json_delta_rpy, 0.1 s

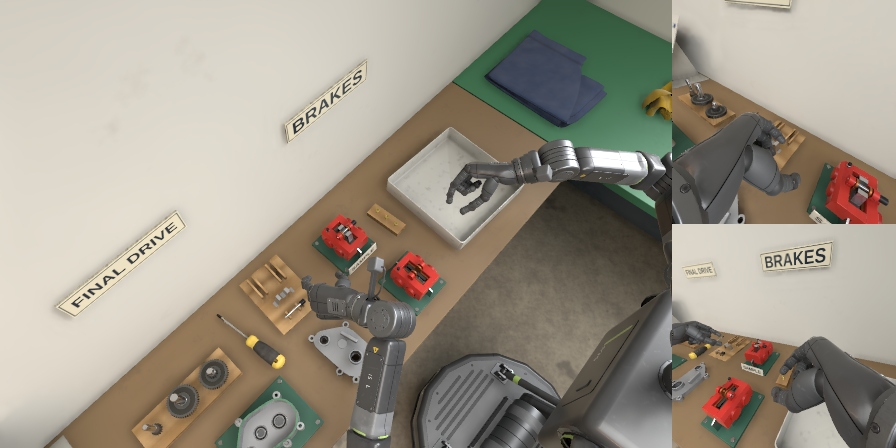R 475 -148 995, 6 70 -71, 98 9 18, 11, tips 15 28 124, 15 65 125, 6 44 75, -10 40 66, -22 39 60. L 588 174 946, 57 -41 -72, -62 -78 -5, 34, tips 15 -13 125, 15 -80 125, 7 -43 74, -10 -40 66, -21 -39 60. Base. Camera 310 411 1904, 32 -33 -89, -73 -69 -1

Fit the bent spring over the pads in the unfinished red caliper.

{"left": {"position": {"x": 3.8, "y": 4.2, "z": -3.1}, "rotation": {"roll": -0.4, "pitch": 0.0, "yaw": 3.9}}}
